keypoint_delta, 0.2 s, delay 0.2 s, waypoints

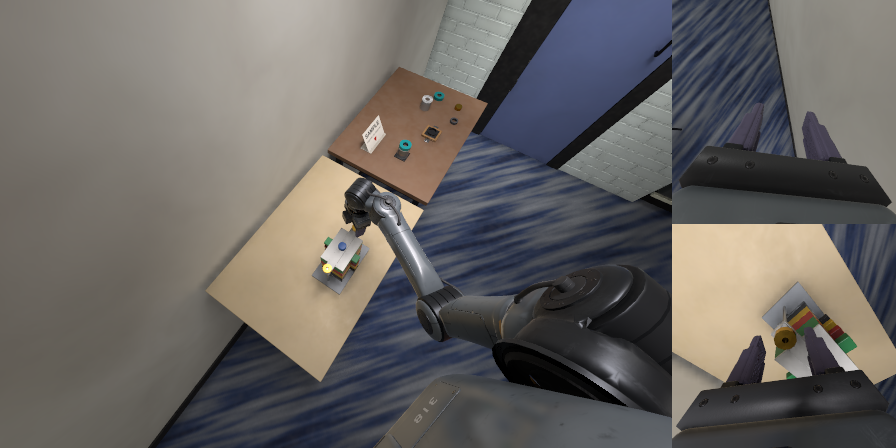R 67 828 375, 0 100 0, 40 0 -92, 54. L -674 601 -452, -51 76 -41, -62 0 78, 54. Base. Head -41 65. Camera 1019, 0 91 42, 100 0 0

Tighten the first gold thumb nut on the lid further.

R501508499515500465485500539 L500500500500500499500500499 B500500500 E502500
